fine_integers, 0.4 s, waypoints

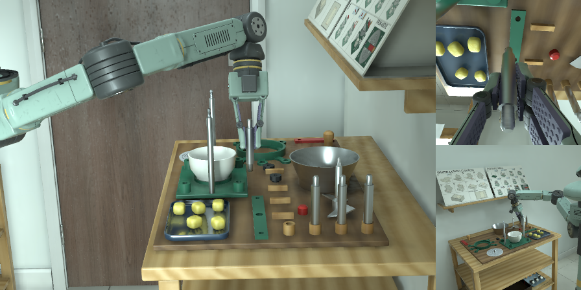R 778 6 162, 1 -38 -93, 100 4 -1, 17. Base. Camera 741 -1438 589, -2 96 -29, 100 1 -3
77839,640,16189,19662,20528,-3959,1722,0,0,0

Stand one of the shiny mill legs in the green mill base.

75394,6675,14387,20073,20126,-3905,0,-4,0,1
